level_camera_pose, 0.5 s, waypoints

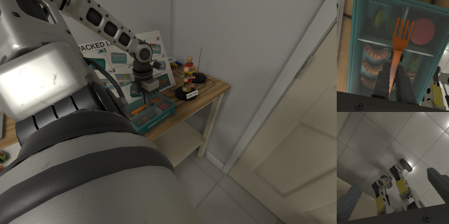R 392 156 -175, 0 100 0, 1 0 -100, 110. L -88 351 435, 0 100 0, 72 0 -70, 11. Base. Head 59 43. Camera 424, 0 68 74, 100 0 0
R598539206500600500501500400110 L478588359500600500572500430011 B500500500 E500500

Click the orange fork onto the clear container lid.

L478588359499600500572500430068
